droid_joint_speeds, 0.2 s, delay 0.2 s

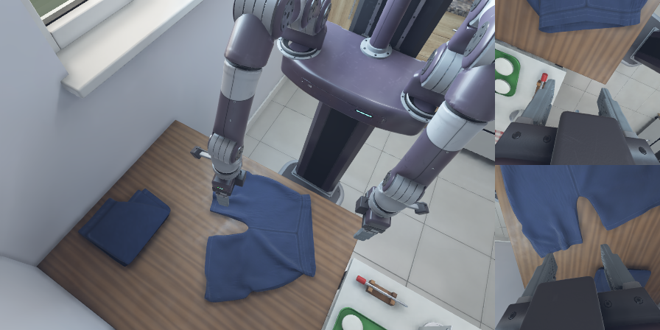R joints -8 57 -3 101 -1 26 -99, 486 -133 221, -1 -1 -100, 95 30 -1, 70. L joints 5 4 69 89 0 17 -78, 353 217 221, 1 0 -100, -95 -31 -1, 68. Torso joints 879. Base. Camera 752 96 957, -43 -27 -86, -58 82 3

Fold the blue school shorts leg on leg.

[0.00, 0.00, 0.00, 0.00, 0.00, 0.00, 0.00, 0.26, 0.02, -0.01, 0.01, 0.01, 0.02, -0.03, -0.01, 0.25, 0.000, 0.000, 0.000, 0.00]
